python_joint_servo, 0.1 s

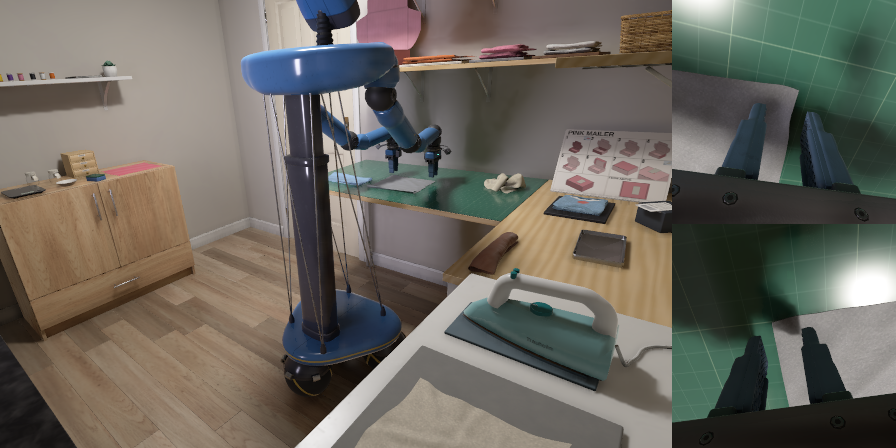R joints -8 47 50 0 -94 -84, 690 -125 841, 4 0 -100, -100 -5 -4, 32. L joints -10 44 55 0 -97 -77, 678 114 841, 4 0 -100, 100 5 4, 32. Torso joints 623. Base. Camera -1202 -1094 1380, 70 62 -36, 65 -76 -6
right.servo_j([-0.148, 0.814, 0.870, -0.002, -1.646, -1.474])
right.gripper.move(0.032)
left.servo_j([-0.171, 0.769, 0.954, -0.006, -1.687, -1.347])
left.gripper.move(0.032)
torso.move(0.623)
base.move(0.000, 0.000, 0.000)

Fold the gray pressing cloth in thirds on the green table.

right.servo_j([-0.148, 0.811, 0.875, -0.002, -1.646, -1.474])
left.servo_j([-0.169, 0.768, 0.955, -0.006, -1.685, -1.348])
